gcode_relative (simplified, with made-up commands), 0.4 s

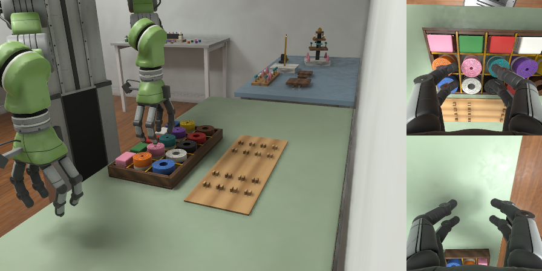R 403 -376 81, 0 1 -100, -97 -26 0, 61, tips 19 -39 146, 18 39 147, -18 38 147, -18 -38 146. L 343 -33 92, 1 0 -100, -25 97 0, 61, tips 19 39 146, 18 -38 146, -18 -38 146, -18 38 147. Base. Camera 1001 -631 439, -59 71 -38, 78 63 -3

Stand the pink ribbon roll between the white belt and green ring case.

T1 G91 G1 X0.0 Y0.0 Z0.0 A0.0 B0.0 C0.0 S61.1
T2 G91 G1 X9.7 Y62.2 Z48.0 A-0.1 B0.1 C0.2 S67.3
T2 M100 (thumb) -0.3 1.2 0.0
